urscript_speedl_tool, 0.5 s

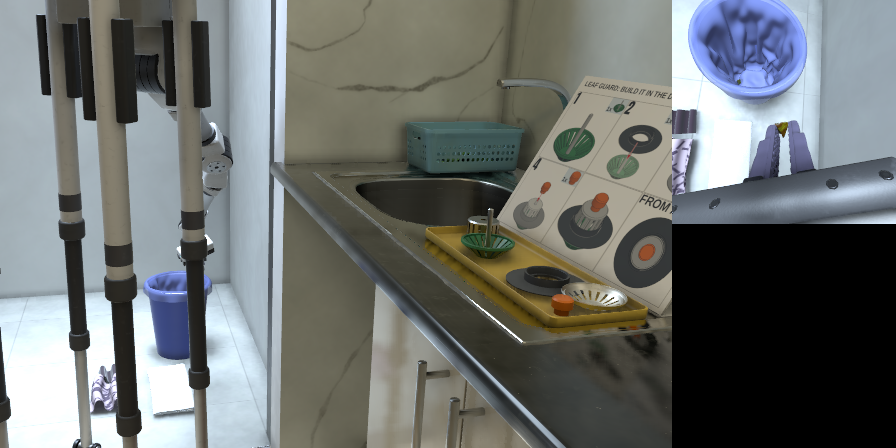R -431 812 2217, -1 85 52, 80 -30 51, 12. Base. Camera 1196, 1 28 96, 100 -4 0

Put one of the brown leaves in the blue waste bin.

speedl(in_tool([0.000, 0.000, 0.000, 0.00, 0.00, 0.00]), a=5)
rq_move(234)
set_base([0.211, 0.081, 0.192])
